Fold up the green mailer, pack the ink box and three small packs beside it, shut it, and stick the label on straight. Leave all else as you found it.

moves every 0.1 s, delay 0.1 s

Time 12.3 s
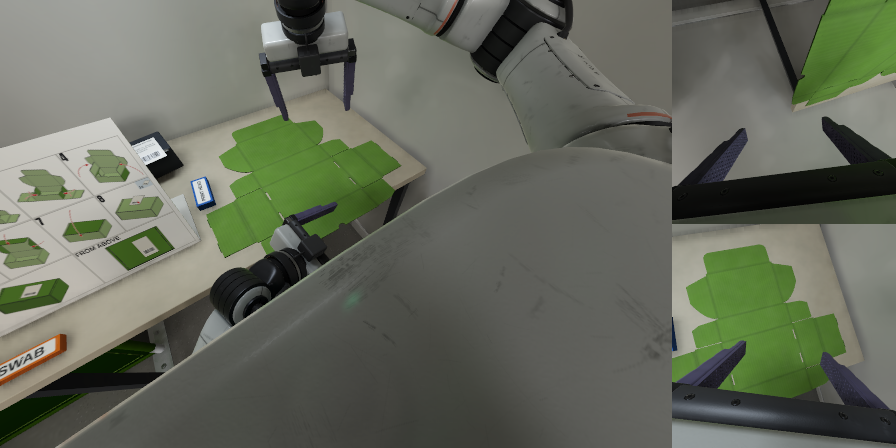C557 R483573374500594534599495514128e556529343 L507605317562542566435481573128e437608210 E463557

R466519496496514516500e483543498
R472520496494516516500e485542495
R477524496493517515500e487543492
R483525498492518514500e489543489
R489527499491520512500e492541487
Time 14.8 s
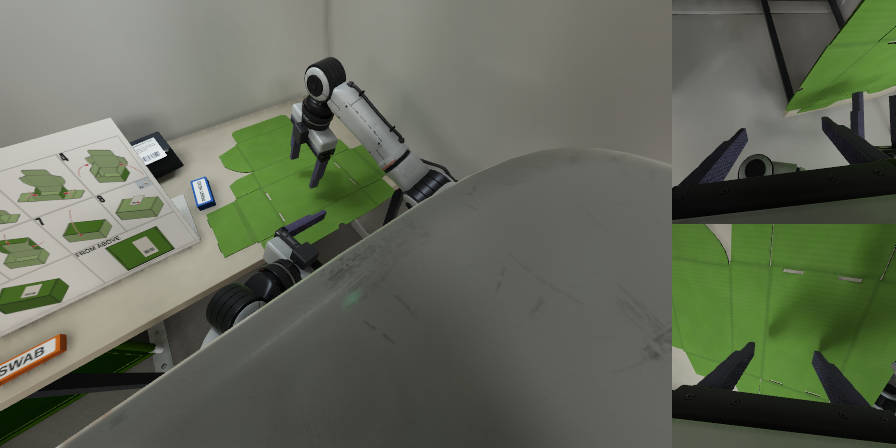C557 R473616372472596510554524419088e544585323 L501609315554542573423492563105e441610201 E463557

R499512500500500500460 L487516497496490495460e497501483
R499514500500500500460 L490522498497492496460e493499486
R500514500500500500460 L492529498498494497460
R500513500501500500460 L496536499499497498460
R500512500500500500460 L498542499499499500473
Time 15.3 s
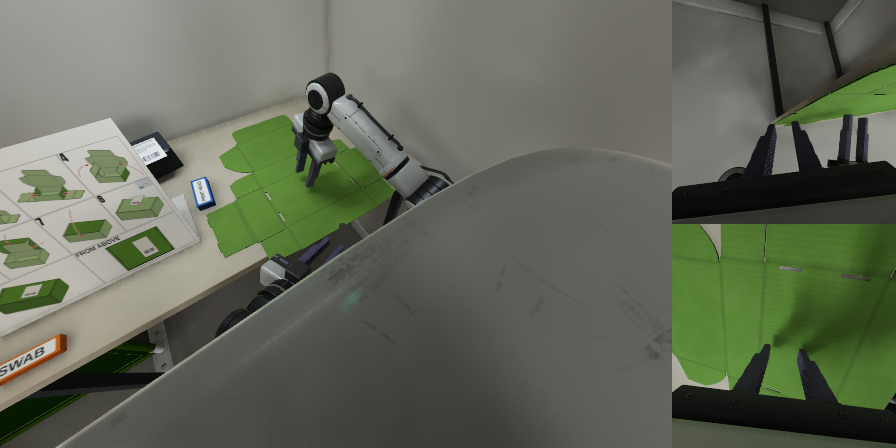C557 R473623372472596510554524420036e545587322 L496620314547542577415500552017e440610194 E463557

R500512500500500500474 L500545500
R500510500 L500543500500500500500
R500506500 L499526499
L499509499
hold
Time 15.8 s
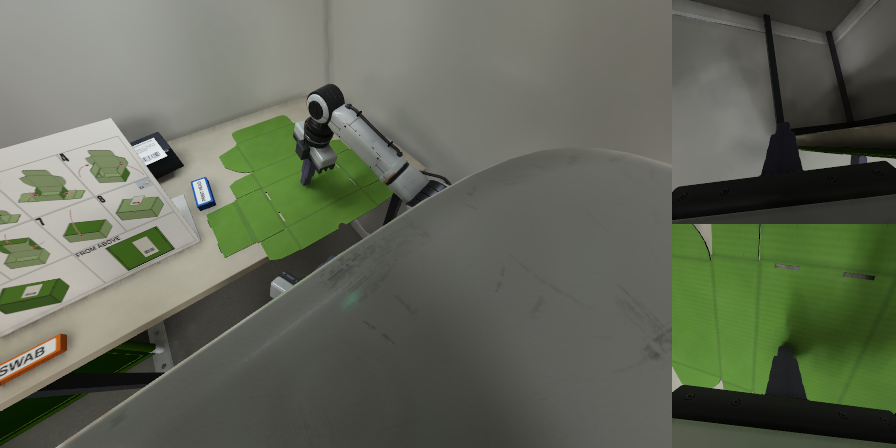C557 R473627372472595510554525420000e545589320 L495639314547542578414500552000e438609191 E463557

hold
R502504493
R505505486
R506507481
R506507483
